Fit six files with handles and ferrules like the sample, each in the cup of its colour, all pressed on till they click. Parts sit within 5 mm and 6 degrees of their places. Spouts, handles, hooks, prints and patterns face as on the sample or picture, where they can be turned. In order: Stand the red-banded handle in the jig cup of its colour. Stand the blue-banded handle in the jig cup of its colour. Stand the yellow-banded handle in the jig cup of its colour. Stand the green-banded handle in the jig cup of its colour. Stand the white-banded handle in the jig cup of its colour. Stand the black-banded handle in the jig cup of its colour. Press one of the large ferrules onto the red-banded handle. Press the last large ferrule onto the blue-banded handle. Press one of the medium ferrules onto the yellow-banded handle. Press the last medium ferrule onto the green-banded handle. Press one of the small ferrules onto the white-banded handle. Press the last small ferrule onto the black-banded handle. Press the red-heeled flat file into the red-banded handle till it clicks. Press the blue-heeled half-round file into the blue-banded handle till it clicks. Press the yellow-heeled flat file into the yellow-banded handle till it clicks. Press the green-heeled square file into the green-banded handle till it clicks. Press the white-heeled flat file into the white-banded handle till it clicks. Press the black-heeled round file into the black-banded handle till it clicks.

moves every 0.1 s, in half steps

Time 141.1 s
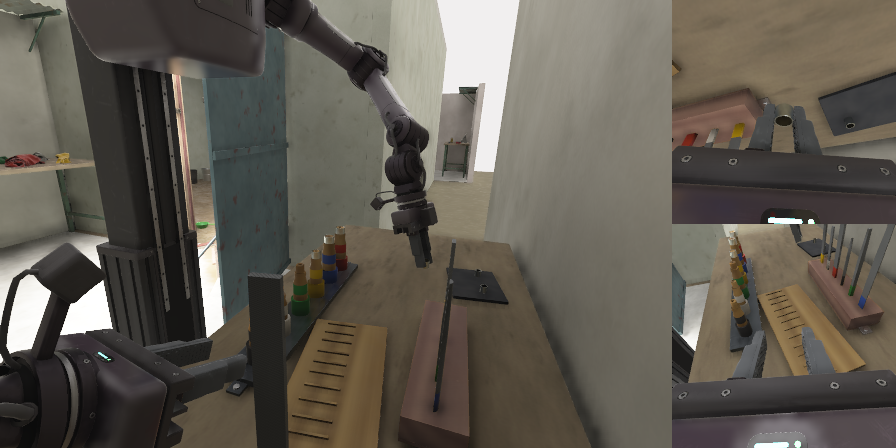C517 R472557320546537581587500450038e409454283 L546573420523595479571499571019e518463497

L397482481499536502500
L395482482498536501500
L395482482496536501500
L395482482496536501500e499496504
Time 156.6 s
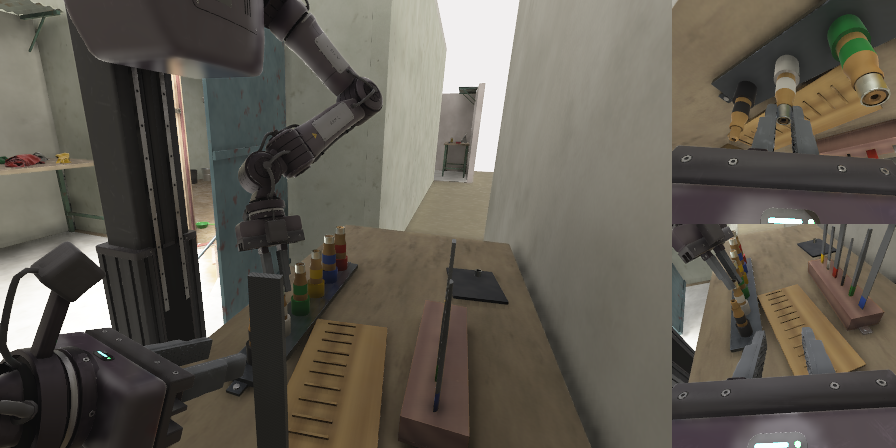C517 R472557320546537581587500450038e409454283 L475572383520591465586500551015e512486469

hold
L500530506
L500518506
L500504506
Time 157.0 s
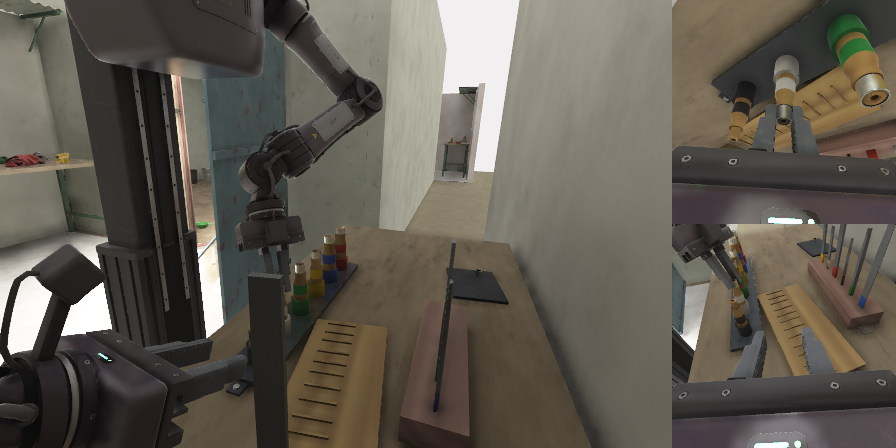C517 R472557320546537581587500450038e409455283 L475572383520591465586500551015e512486469

L500494506
L498484507
L497484505
hold
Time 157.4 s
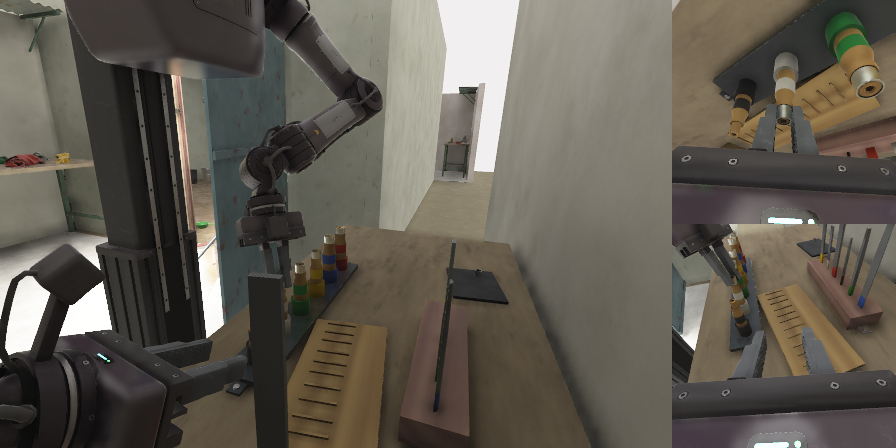C517 R472557320546537581587500450038e408454283 L475570383520592465586501550015e512486471

hold
L497500505502500499500
hold
hold
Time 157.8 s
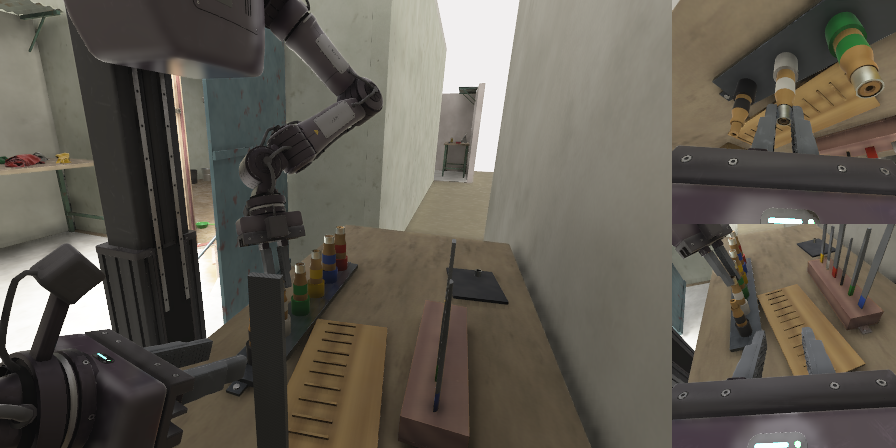C517 R472557320546537581587500450038e409454283 L475570383520592466586500550015e512486470

L497506505
L497512505
L497514505
L497512505502500501515
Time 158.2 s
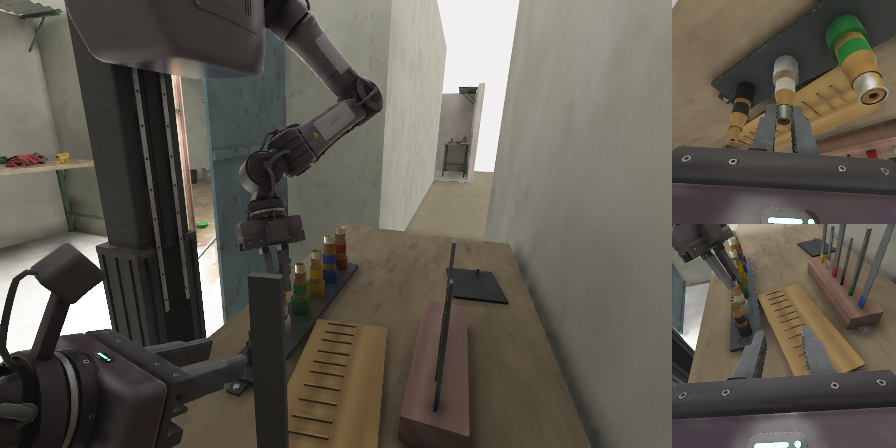C517 R472557320546537581587500450038e409454283 L475572383520592466586500550015e512486469

hold
hold
hold
hold
